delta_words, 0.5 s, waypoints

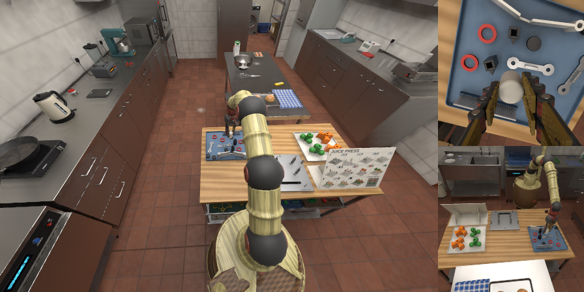R 90 829 791, 0 100 1, -92 0 -38, 33. Base. Camera 1792, 0 78 62, 100 0 0

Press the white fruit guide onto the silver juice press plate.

R right 187 near 64 cw 1 close 33 B500500500
